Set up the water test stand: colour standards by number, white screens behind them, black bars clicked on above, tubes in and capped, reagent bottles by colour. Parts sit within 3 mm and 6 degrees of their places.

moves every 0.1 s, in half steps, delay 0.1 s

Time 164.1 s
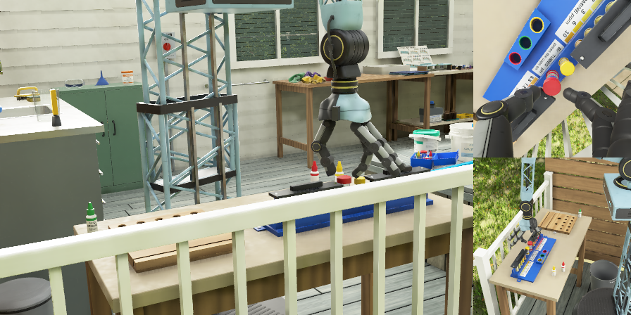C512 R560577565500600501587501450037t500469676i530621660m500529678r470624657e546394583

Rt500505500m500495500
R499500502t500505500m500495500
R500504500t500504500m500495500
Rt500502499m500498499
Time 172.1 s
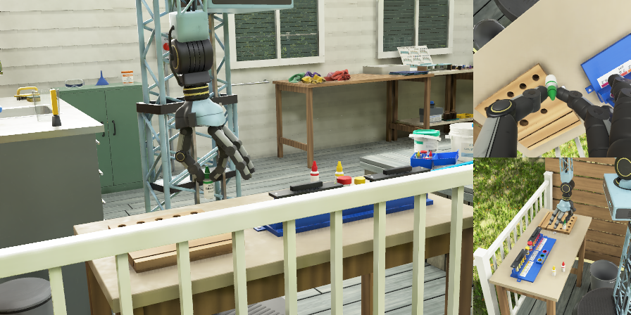C512 R482577571507600498598493481010t500482675i530599674m500515677r470602673e474393567

R629498531500482500500
R628498533500482500500
R628498533500482500500r500497501
R629498531500482500500
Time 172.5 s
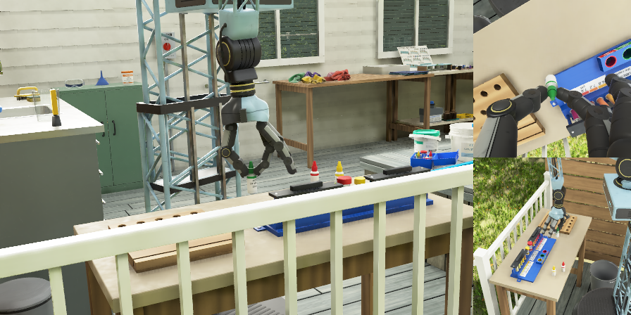C512 R509577578506600500600494493010t500482675i530595676m500515677r470598675e505393568

R628500533500484500500
R626498532501486498500
R627498530501486498500
R617502528498488499500
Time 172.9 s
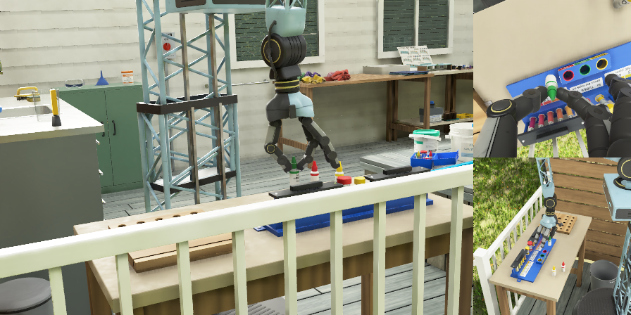C512 R536577584507600501600493505010t500482675i530595676m500515677r470595676e531392576

R603508527498490499500
R569518517
R535526508
R509520501
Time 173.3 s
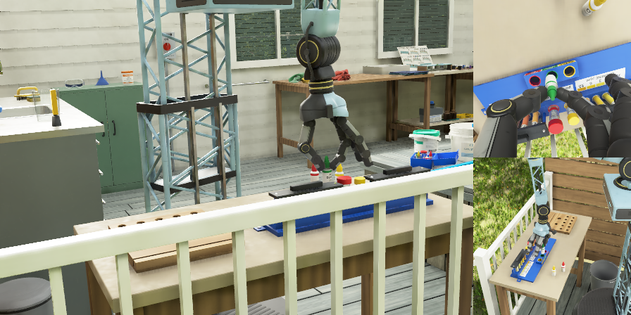C512 R554579589507600500599493510010t500482675i530595676m500515677r470595676e549394584

hold
hold
hold
hold
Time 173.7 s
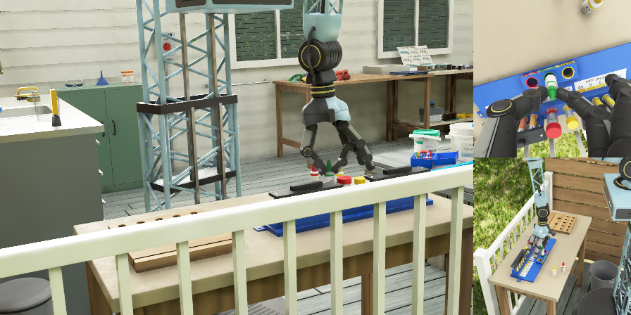C512 R555581589507600500599493510010t500482675i530595676m500515677r470595676e550397584

hold
R500506500501500503500
R500512500
R501518498501498503500
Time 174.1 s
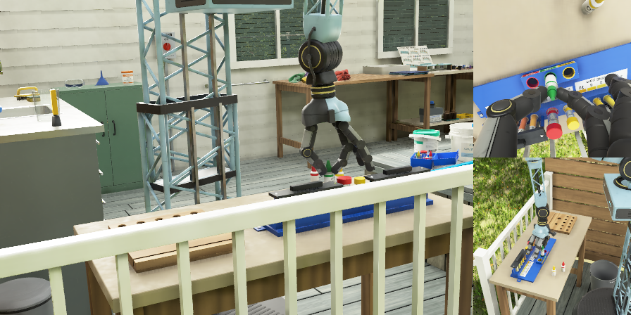C512 R555582589506600501599494510010t500482675i530595676m500515677r470595676e551397585

R501518498
R500520500
R499520502
R500512500
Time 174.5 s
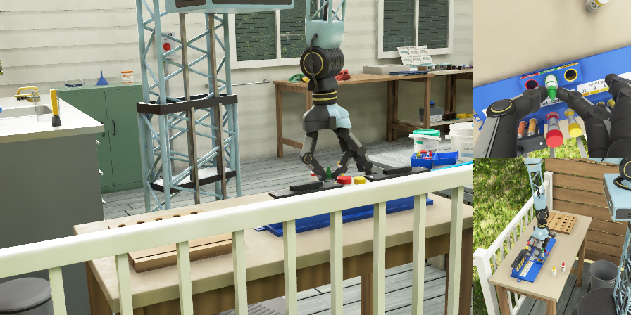C512 R555586589505600501599494511010t500482675i530595676m500515677r470595676e552401584

hold
hold
hold
R500504500t500504499m500494498
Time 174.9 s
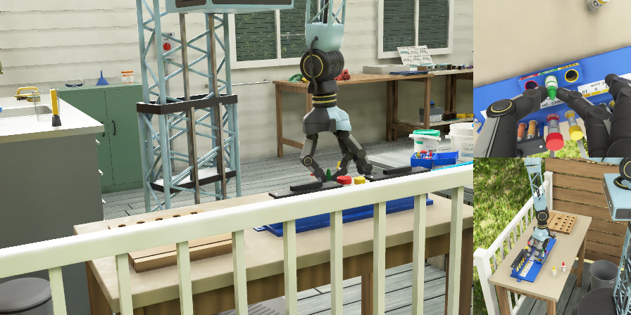C512 R555587589506600501599494511010t500482675i530595676m500515677r470595676e553402584

R500506500t500499500m500499500
R500506500m500501500
R500504500
Rt500499500m500501500
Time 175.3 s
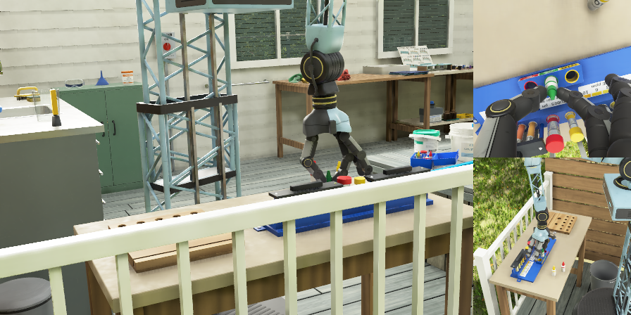C512 R555588589506600501599494511013t500480676i530595676m500517678r470595676e553403584

R500496500
R500478500t500495500i500502499m500505500r500502499
R499456502t500491500i500515492m500509500r500515492
R502434508500498500500t500489500i500520489m500512500r500517491
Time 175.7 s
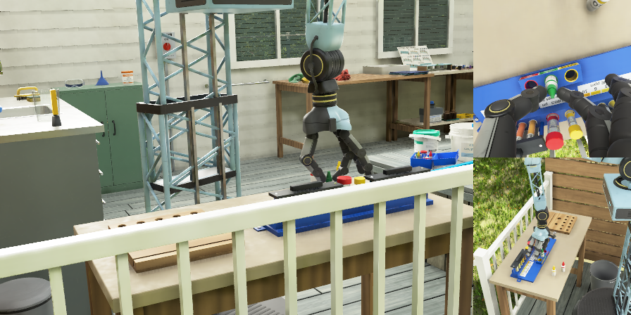C512 R555585589506600501599494511018t500478676i530596676m500519678r470596676e553402584

R507424519500494500500t500491500i500520488m500510500r500519488
R519440549500486500500t500494500i500515489r500515489
R530466585500480500500i500510492r500512490e548468549
R538496609501472498500i500507494e578498560
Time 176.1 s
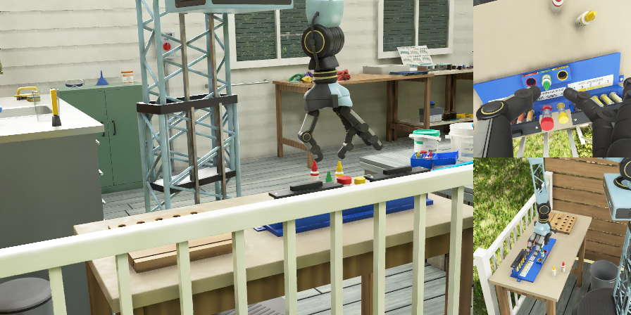C512 R557572596506600501598494518039t500468676i530619662m500530678r470618662e553388590

R542516618501468498500r500504496e596520572
R540528617500470500500r500502498e601536580
R537532608500474500500e592540579
R526534580500482500500
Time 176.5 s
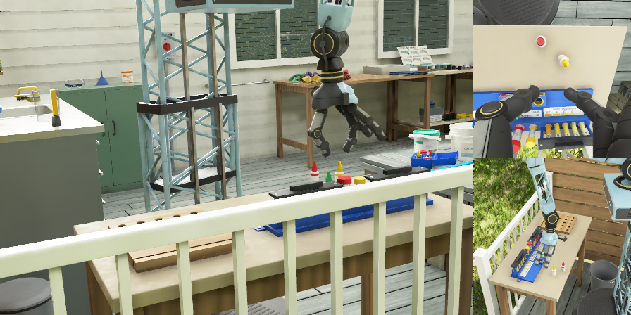C512 R566576619506600502592494538040t500467676i530624657m500531678r470624657e571391604

R515534547500490500500r500501500
R506522518
hold
R498500499
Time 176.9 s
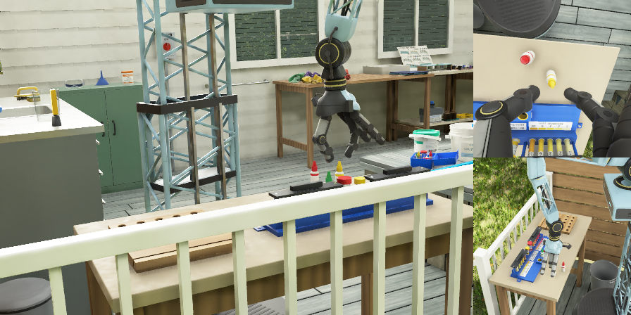C512 R569581628506600502590494544041t500467676i530624657m500531678r470625656e582399614

hold
R502502501t500502500m500498500
R502518501t500505500m500495500
R503534499
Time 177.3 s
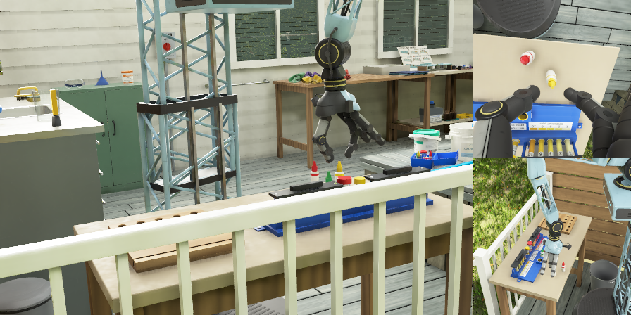C512 R569582628506600503590493544039t500468676i530624657m500530678r470625657e582399613

R503542499t500505500m500495500
R503538499t500505500m500495500
R502528501t500505500m500495500
R500518500t500505500m500495500
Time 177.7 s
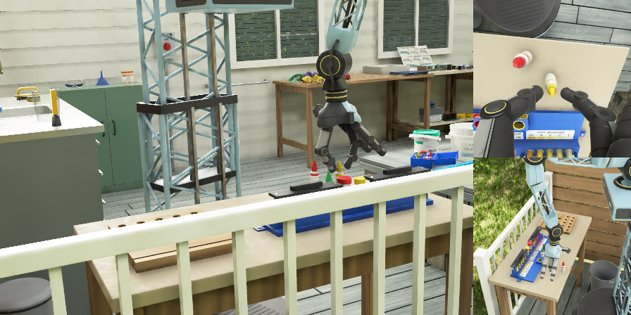C512 R570590628506600503590494544027t500474676i530624657m500524678r470625657e584407613

R500508500501500498500t500505500m500495500
Rt500505500m500495500
Rt500505500m500495500
Rt500505500m500495500
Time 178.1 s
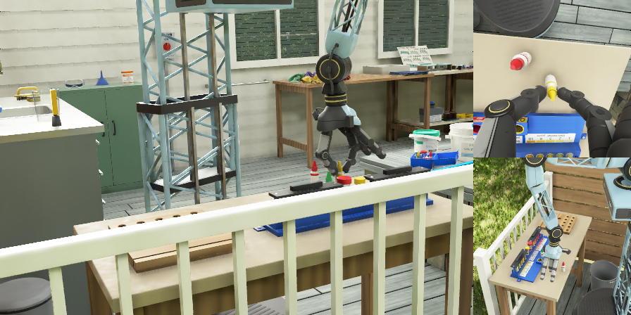C512 R569591628506600503590493544016t500479676i530624657m500518678r470625657e584409612

Rt500502500m500495500
R501496498t500503499m500495498r500499501
R500476496500496500500t500506497i500496503m500490495r500496504
R499456487500490500500t500510496i500493506m500485493r500492507
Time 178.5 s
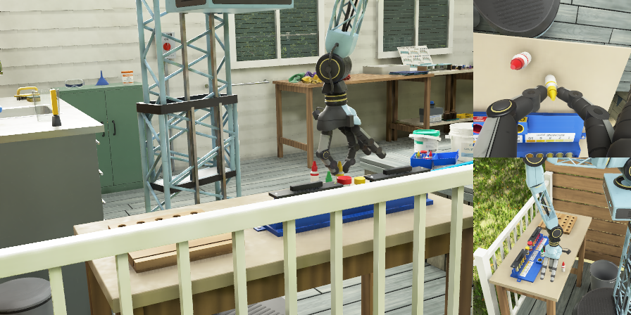C512 R570591628506600503590493544012t500481676i530624657m500516678r470624657e584409612

R495442459500476500500i500493506m500486494r500491507
R489442427500462500500i500492506r500492507
R489456397500450500500i500492506r500492506
R488474384502446501500i500492506r500492505
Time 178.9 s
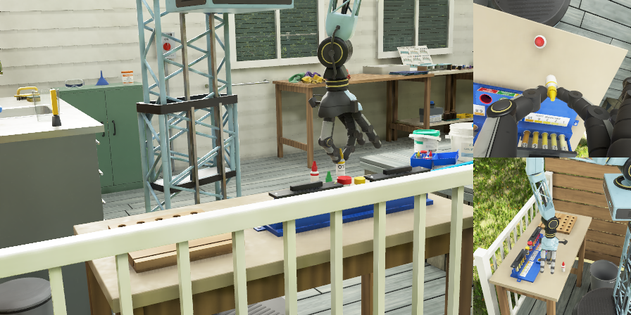C512 R568579618506600504578493562011t500481676i530615665m500515678r470614665e578397609

R487490388502452501500i500492505r500492505
R489502401500462500500i500492505r500493504
R494516435498478499500r500493504
R499526468498490499500i500494503r500493504
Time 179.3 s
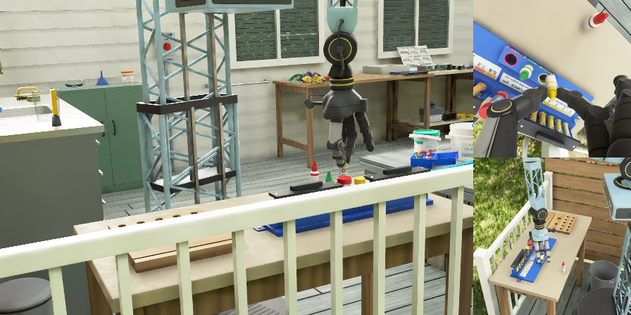C512 R566578596504600506555493583011t500482676i530606671m500515678r470605671e560393593

R501520491
Ri500495502r500496502
Ri500495502
R501498503500500500500i500495502r500498501
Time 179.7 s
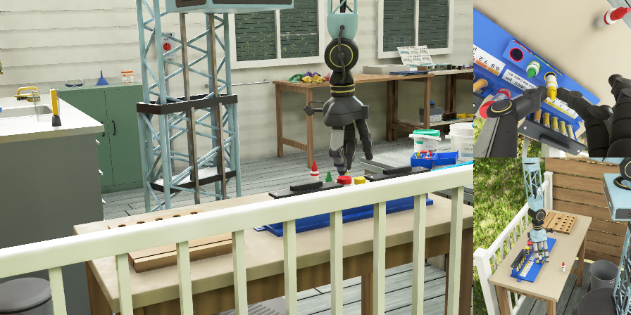C512 R566581594504600506553493585011t500482676i530599674m500515678r470599675e558397590

hold
R500500500i500497501r500498501
hold
R500506500499500502500
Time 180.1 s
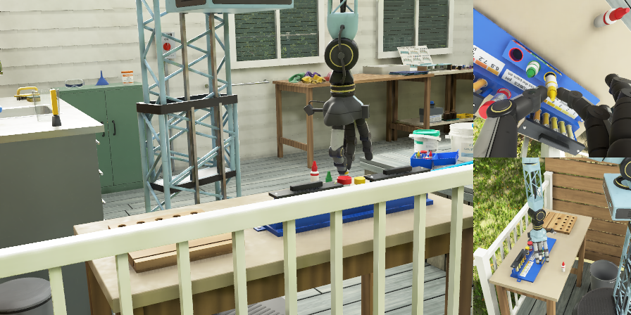C512 R566581594504600506553493585011t500482676i530595676m500515678r470597676e558397590

R502512501498500503500
R502516501
R500518500
R497520501
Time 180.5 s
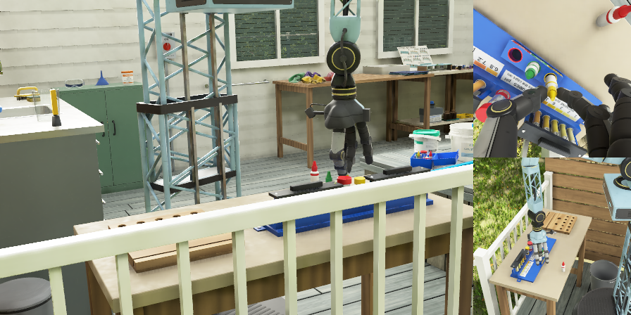C512 R566584594502600505553494585011t500482676i530594676m500515678r470597676e561398591

R497520501
R500512500
hold
hold
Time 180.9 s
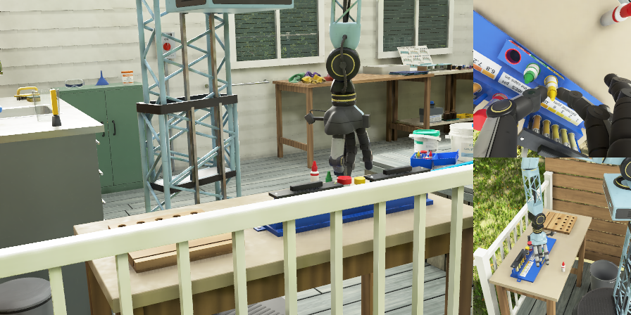C512 R566587594503600505553494585011t500482676i530594676m500515678r470597676e562402591

hold
R502504501t500507497m500490496
R500506500t500502499m500496499
R500506500t500499500m500501500
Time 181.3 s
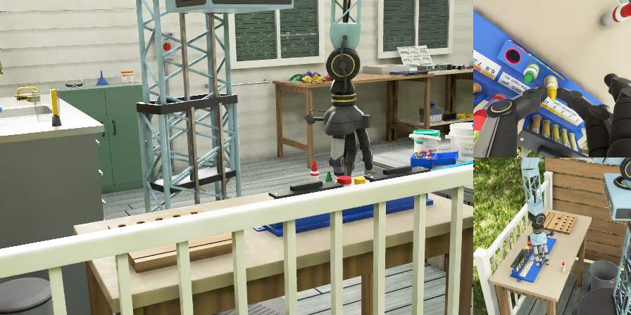C512 R566587594503600505553494585011t500481676i530594676m500515678r470597676e563402591

R500504500
Rt500499500m500501500
R500496500t500499500
R498478499t500497500i500502499m500503500r500502499
